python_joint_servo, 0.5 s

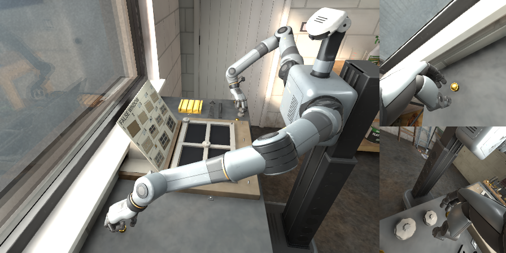R joints 32 116 -59 125 139 -67 -117, 289 -376 15, -1 1 -100, -49 87 1, 54, tips 17 11 123, 27 82 125, 6 82 125, -13 40 67. L joints 80 69 -109 69 80 -27 49, 720 474 26, 2 0 -100, -97 -26 -2, 33, tips 17 -22 123, 26 -72 125, 6 -71 125, -13 -40 67. Torso joints 671. Base. Camera 437 861 718, 12 -81 -57, -99 -13 -1
right.servo_j([0.553, 2.017, -1.032, 2.188, 2.419, -1.176, -2.044])
right.gripper.move(0.054)
right.move_thumb(0.017, 0.011, 0.123)
right.move_index(0.027, 0.082, 0.125)
right.move_middle(0.006, 0.082, 0.125)
right.move_ring(-0.013, 0.040, 0.067)
left.servo_j([1.396, 1.202, -1.899, 1.211, 1.391, -0.470, 0.859])
left.gripper.move(0.033)
left.move_thumb(0.017, -0.022, 0.123)
left.move_index(0.026, -0.072, 0.125)
left.move_middle(0.006, -0.071, 0.125)
left.move_ring(-0.013, -0.040, 0.067)
torso.move(0.671)
base.move(0.000, 0.000, 0.000)

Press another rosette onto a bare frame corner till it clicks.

right.servo_j([0.547, 1.971, -1.020, 2.196, 2.320, -1.265, -2.135])
right.move_ring(-0.013, 0.040, 0.066)
left.move_index(0.025, -0.071, 0.125)
left.move_middle(0.006, -0.072, 0.125)
